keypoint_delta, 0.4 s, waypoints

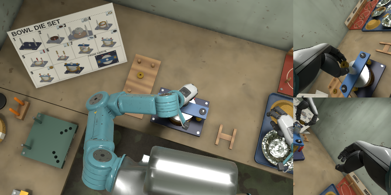R 434 1239 275, -17 86 48, -25 -50 83, 19, tips 15 30 125, 23 64 125, 6 64 125. L 131 1263 351, 0 100 0, -66 0 -75, 23, tips 15 -27 124, 24 -64 125, 7 -65 125. Base. Camera 1489, -1 96 28, 100 1 0

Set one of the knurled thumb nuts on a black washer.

R500500500501502496499498503t500500500i500500500m500499500 L567539481514500509491500490t501488497i499506499m500506498 B500500500
